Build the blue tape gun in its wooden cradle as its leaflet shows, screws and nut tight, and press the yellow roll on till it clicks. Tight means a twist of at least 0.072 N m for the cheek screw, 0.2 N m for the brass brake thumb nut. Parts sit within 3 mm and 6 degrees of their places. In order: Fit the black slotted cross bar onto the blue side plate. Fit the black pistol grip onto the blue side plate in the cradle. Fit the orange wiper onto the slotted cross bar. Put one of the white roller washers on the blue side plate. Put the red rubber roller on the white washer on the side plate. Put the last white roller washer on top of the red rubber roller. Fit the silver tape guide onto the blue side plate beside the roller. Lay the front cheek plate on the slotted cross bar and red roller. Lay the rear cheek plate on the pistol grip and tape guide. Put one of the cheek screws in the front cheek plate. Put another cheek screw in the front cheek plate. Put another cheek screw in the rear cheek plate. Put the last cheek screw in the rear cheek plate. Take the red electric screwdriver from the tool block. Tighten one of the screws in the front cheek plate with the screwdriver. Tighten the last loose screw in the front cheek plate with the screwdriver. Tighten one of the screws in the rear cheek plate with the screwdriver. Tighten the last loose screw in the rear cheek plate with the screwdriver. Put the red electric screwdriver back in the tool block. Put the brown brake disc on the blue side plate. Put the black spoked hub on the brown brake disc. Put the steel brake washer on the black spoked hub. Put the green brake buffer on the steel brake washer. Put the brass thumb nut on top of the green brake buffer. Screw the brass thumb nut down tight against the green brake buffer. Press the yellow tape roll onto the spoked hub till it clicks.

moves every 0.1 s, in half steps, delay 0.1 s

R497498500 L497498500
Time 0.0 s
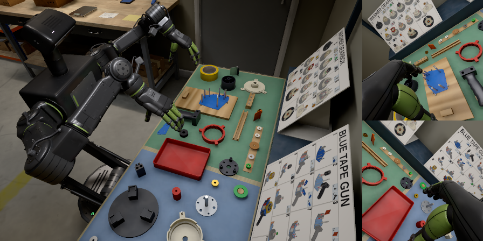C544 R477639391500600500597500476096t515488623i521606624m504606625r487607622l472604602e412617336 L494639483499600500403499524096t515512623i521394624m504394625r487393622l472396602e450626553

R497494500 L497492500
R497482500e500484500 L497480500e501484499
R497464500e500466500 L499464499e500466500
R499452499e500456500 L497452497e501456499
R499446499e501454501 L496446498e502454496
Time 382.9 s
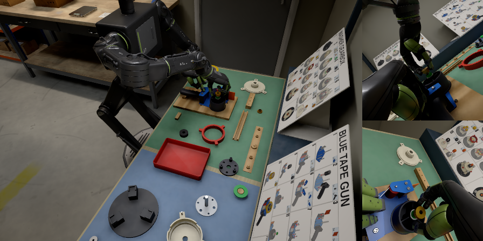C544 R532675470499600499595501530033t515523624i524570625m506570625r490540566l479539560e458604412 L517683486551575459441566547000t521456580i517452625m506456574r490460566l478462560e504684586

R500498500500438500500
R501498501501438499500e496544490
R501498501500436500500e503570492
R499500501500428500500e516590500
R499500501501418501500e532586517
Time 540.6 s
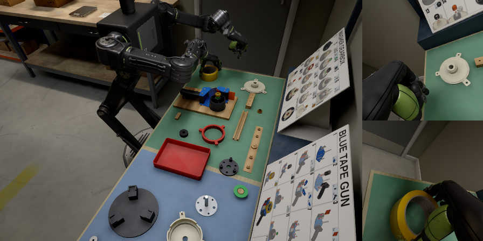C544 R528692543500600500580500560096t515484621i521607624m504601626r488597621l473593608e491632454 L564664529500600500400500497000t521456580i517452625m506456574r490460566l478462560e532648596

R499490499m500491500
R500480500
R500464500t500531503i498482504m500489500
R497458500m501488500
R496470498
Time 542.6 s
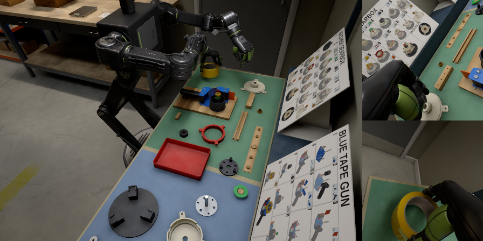C544 R528684543500600500580500560096t515490623i521604625m503603626r487599622l472598606e492628453 L565663505508599488447514584000t521456580i517452625m506456574r490460566l478462560e531648599

R497470500 L500494457492554497500
R499444499 L500494457492554497500
R499418496501504499500e502448496 L497496457490554498500
R498404486501508499500 L500496457492554500500
R498412459500512500500t497527502m503485500 L501496459493552498500
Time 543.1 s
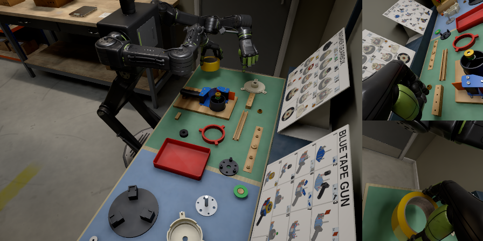C544 R528671543500600500581500558096t515490623i521604625m503603626r487599622l472598606e492621453 L566662494500597478495522597000t521456580i517452625m506456574r490460566l478462560e533647590

R503432428501518499500 L501496462493548498500
R504460403501520499500 L497498476496530498500
R505484391501520499500 L496498490
R504496390501520499500e450502419
R502498391501520499500e444500422 L497496503500500500500
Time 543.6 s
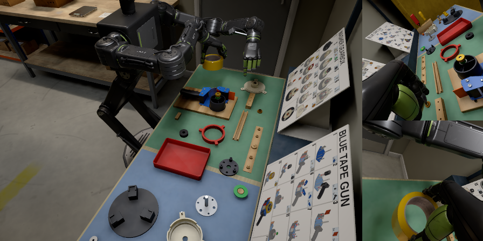C544 R530659520502600502590498544096t514490623i522604625m504603626r487599622l472598606e484614437 L566662487494597475522526594000t521456580i517452625m506456574r490460566l478462560e535645577

R504496390501520499500
R505498388500520500500t499527503i496486504r501495501
R505498388500520500500
R505498391500520497500
R505506397500520497500
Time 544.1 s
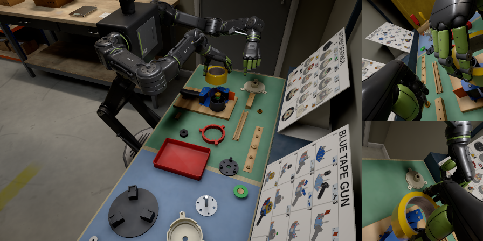C544 R532659489503600503597496526096t514490623i521604625m504603626r487599622l472598606e468615418 L566662487494597475522526594000t521456580i517452625m506456574r490460566l478462560e535645577

R504518408500518500500e446508463
R502538436500516500500
R499550466499512499500
R499550490
R499542499t500526503m502484501
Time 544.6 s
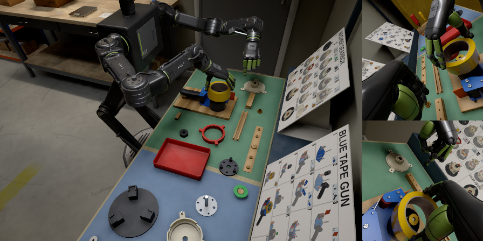C544 R533669471505600502599495512096t514489623i521604625m504603626r487599622l472598606e456620409 L566662487494597475522526594000t521456580i517452625m506456574r490460566l478462560e535646577

R499524501
hold
hold
hold
hold
hold
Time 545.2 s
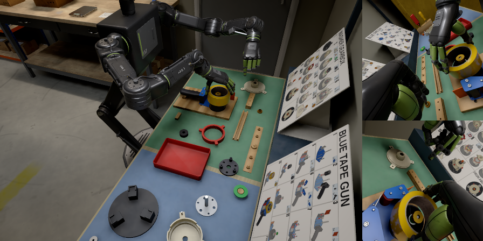C544 R533673471505600502599495512096t515490623i521604625m504603626r487599622l472598606e455623409 L566662487494597475522526594000t521456580i517452625m506456574r490460566l478462560e535646577

hold
L498498504
hold
hold
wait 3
R493498501500500494500
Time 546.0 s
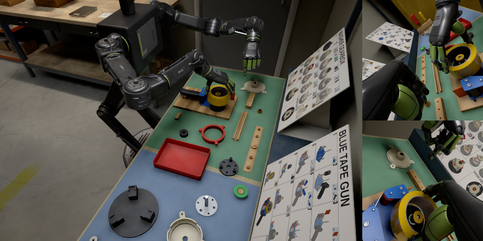C544 R533673471505600502599495512096t515490623i521604625m504603626r487599622l472598606e456623409 L566662487494597475522526594000t521456580i517452625m506456574r490460566l478462560e535646577

R487496501499500490500
R489500499
R494504500
R499506501
R499506501t498525503r502496500
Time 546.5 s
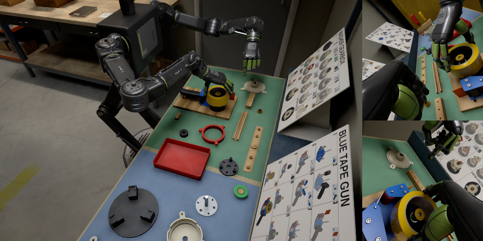C544 R532674471509600502599491512096t515489623i521604625m504603626r487599622l472598606e453624408 L566662487494597475522526594000t521456580i517452625m506456574r490460566l478462560e535646577

hold
hold
hold
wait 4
R499506501t498538502i496479504m503480500r501493501
R499518501t498541501i496477504m503479500
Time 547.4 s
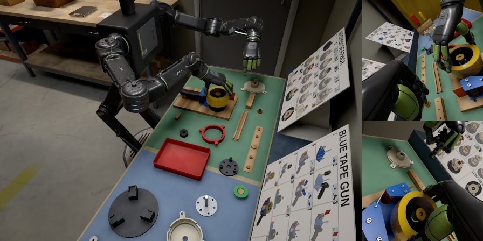C544 R532675471509600502599491512096t515489623i521604625m504603626r488599622l472598606e453625408 L566662487494597475522526594000t521456580i517452625m506456574r490460566l478462560e535646577

R499526501t498542501e499512501
R499528501e499512501
R499524501e501508501
R497522500
R499510501
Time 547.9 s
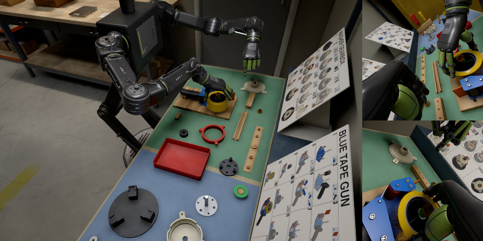C544 R532683471509600502599491512096t515490623i521604625m504603626r488599622l472598606e453628409 L566662487494597475522526594000t521456580i517452625m506456574r490460566l478462560e535645577

R497510500
R499512501
R499518501
R497522500
R497526500
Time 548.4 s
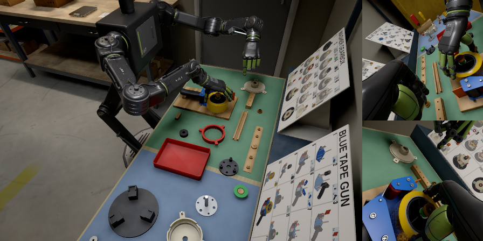C544 R532684471509600502599490512096t514490623i520604625m504603626r487599622l472598606e453629409 L566662487494597475522526594000t521456580i517452625m506456574r490460566l478462560e535645577

R497528500t503548500i500474505m500484500r500495500
R499530501
hold
R497530500
hold
hold
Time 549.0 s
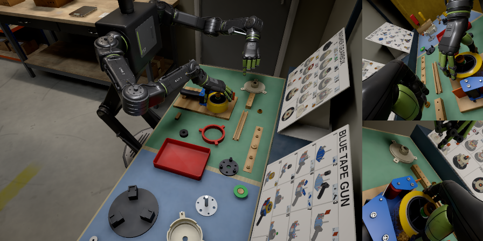C544 R532684471510599503599490512096t514490623i522604625m503603626r487599622l472598606e453630409 L566662487494597475523526594000t521456580i517452625m506456574r490460566l478462560e535645577

R499534501
R499536501
R499536501
hold
R499524501
R499514501
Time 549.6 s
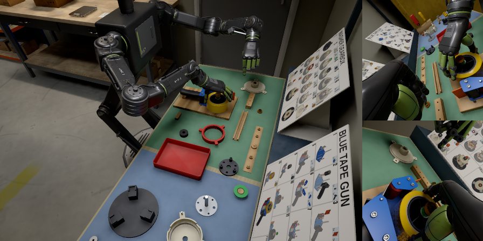C544 R532684471511599503599488512096t515490623i521605625m503603626r487599622l472598606e453630409 L565662487494597475523526594000t521456580i517452625m506456574r490460566l478462560e535645577

R500504500
R499496501
R499494501
R500492503r501493501 L497496503
hold
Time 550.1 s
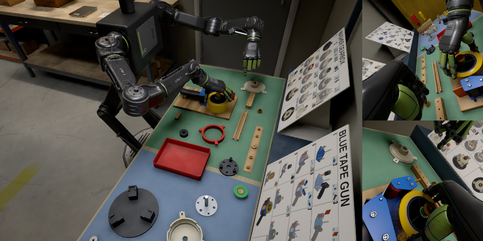C544 R532684471510599503599490512096t515490623i522605625m504604626r487599622l472598606e453630408 L566662487494597475522526594000t521456580i517452625m506456574r490460566l478462560e535645577

hold
R499494501
hold
hold
R499492501
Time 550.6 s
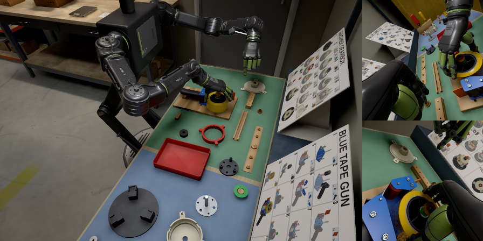C544 R532683471510600503599490512096t516490623i522604625m504604626r487599622l472598606e453630408 L566662487494597475522526594000t521456580i517452625m506456574r490460566l478462560e535645577

R499490501
hold
Rt499547499
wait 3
R497498500500502500500
R497504500t499534502i498480504m500487500r501495501
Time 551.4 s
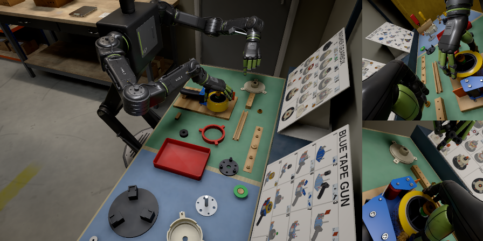C544 R532683471509600502599491512096t516491623i522605625m504604626r487599622l472598606e453629409 L566662487494597475522526594000t521456580i517452625m506456574r490460566l478462560e535645577

Rt500512502i499494502m500495500r500498500l500501500
Rt500499500i500501500m500501500r500501500
Rt500497499i500503499m500503499r500503500l500502499
Rt500496499i500505498m500505498r500504500l500504498
Rt500488494i500515491m500512492r500515495l500513491
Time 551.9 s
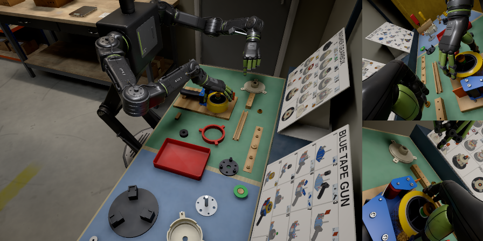C544 R532684471510599502599490511096t516488623i522606624m504606625r486601622l472599605e453630409 L566662487494597475522526594000t521456580i517452625m506456574r490460566l478462560e535645577

Ri499508495m500507496r501513495
Rt499495496i499504497
Rt501500500i499502498l499506496
Ri500504497l499504497
R499496501
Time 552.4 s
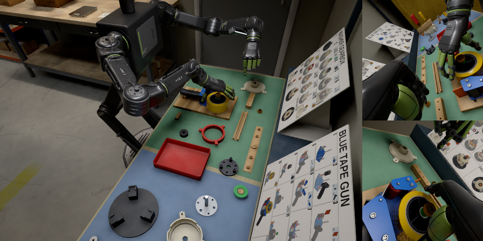C544 R532684471509600502599491511096t516478618i521613621m503615620r487616617l472610598e453630409 L566662487494597475522526594000t521456580i517452625m506456574r490460566l478462560e535645577

R499478501t499501500
R499458501
R499442501e503464497
R497440500
R499460501
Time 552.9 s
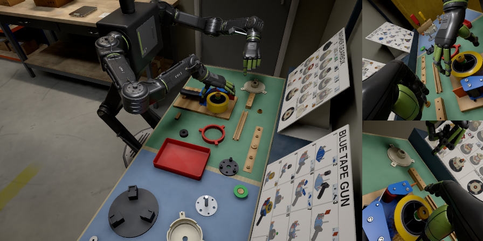C544 R532676471509600502599491511096t516479618i521614621m503615620r487616617l472611598e453625408 L566662487494597475522526594000t521456580i517452625m506456574r490460566l478462560e535645577

R497486503
R499496501
hold
R497496497500502500500t499499499i500504496m501504497r500503497l500504496 L496498504500496500500
R487492482500506500500t499491495i500515488m501515488r500513489l497514485 L486498515504478499500
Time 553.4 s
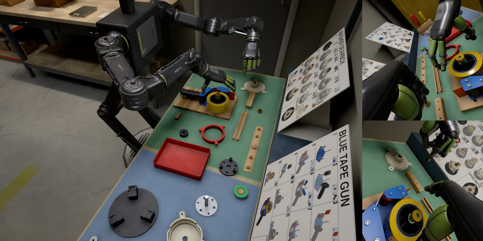C544 R532671471509600502599491511096t516479618i521614621m503615620r487616617l472611598e453622408 L566662487494597475522526594000t521456580i517452625m506456574r490460566l478462560e535645577

R474486462499510501500t499486490i500515488m500513490r500513490 L476500527507458499500
R460484440500516503500t497488490i500511490m500510492r500510492 L468500534507450499500
R449486422500522506500t500494494l499504496 L467498535508448500500
R444488410500524506500t501497497r500502498l499503496e421484474 L468500534508448503500
R445488405498526504500 L470500532508448503500
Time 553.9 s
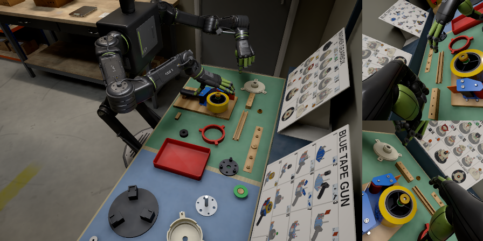C544 R524668458507600501600493499096t513465608i521630607m504630609r487630605l470623586e441621403 L561662494503598481488520597000t521456580i517452625m506456574r490460566l478462560e533647591

R445488405500526506500 L471502534508448503500
R443486406500524506500t500500499 L473500532507448505500
R446488412500524506500 L473500532505448506500
R448488418501522504500 L474500534508446506500
R455490428500520503500 L474500534508446506500
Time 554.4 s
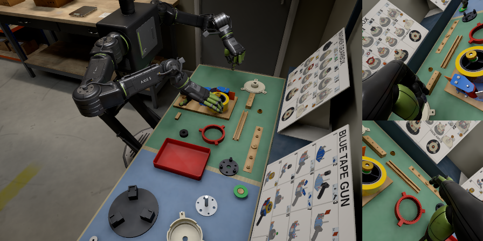C544 R508665430503600500596497474096t515464606i521630607m504631608r487631604l469625583e413619399 L553663504507599490438512578000t521456580i517452625m506456574r490460566l478462560e531648597

R461492438500518503500 L473500532507448507500
R469492450498514504500e466494506 L472500535505448509500
R477494462500510503500e473494505 L472500535505448509500
R488496481e486494502 L474502534505450509500e510482478
L477502531505456509500e514470482
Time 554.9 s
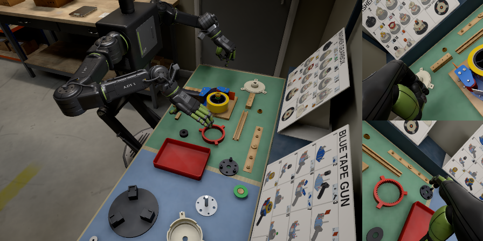C544 R500664416501600500592500462096t515464606i521630607m504631608r487631604l469625583e404618400 L546663512504600497410505544000t521456580i517452625m506456574r490460566l478462560e532648593

R500496503499502501500 L486500520502472506500e510476491
hold
hold
hold
hold
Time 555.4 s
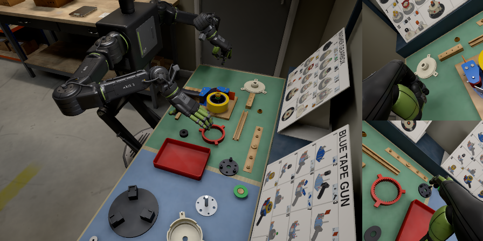C544 R499664415500600500592500460096t515464606i521630607m504631608r487631604l469625583e404618400 L543664516500600499403501523000t521456580i517452625m506456574r490460566l478462560e534644591

hold
hold
R498498504
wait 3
Lt500500503i499497501m500500501
Lt499502518i499483504m500499512r500501505l500500501
Lt497519538i500463504m499490532r499499525l501503514
Lt495542539i502453499m498461545r497473550l498489539
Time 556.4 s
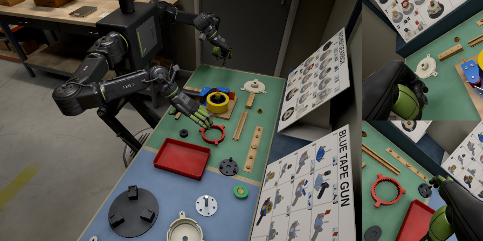C544 R499664415500600500592500460096t515464606i521630607m504631608r487631604l469625583e404618400 L543664516500600499403500523000t520457593i516440628m506457583r490461570l478462561e534644591

Lt496551522i505466497m498441535r497445548l495456545
Lt498535506i504479496m499457516r498438525l493435525
Lt499517498i502491497m500477501r500465504l497452504
Lt499507498m500490499r501484498l499476493
Lm500493500r500493499l500491496
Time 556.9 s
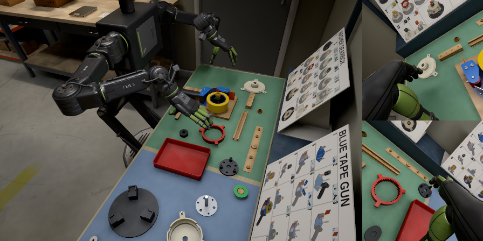C544 R499664415500600500592500460096t515464606i521630607m504631608r487631604l469625583e404618400 L543664516500600499403500523096t515510624i521397625m504399625r487399622l472402606e534644591

hold
hold
hold
hold
hold
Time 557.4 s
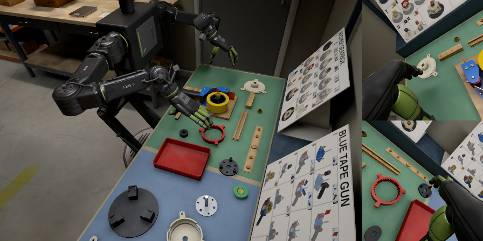C544 R499664415500600500592500460096t515464606i521630607m504631608r487631604l469625583e404618400 L543664516500600499403500523096t515513623i521399626m504393625r487393622l472396602e534644591

hold
hold
hold
hold
hold
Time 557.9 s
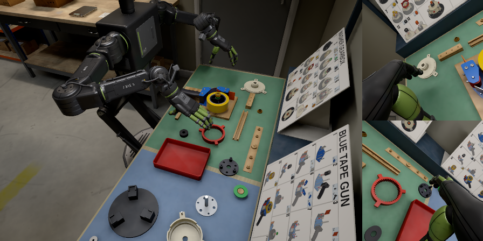C544 R499664415500600500592500460096t515464606i521630607m504631608r487631604l469625583e404618400 L543664516500600499403500523096t515513623i521399626m504393625r487393622l472396602e534644591

done
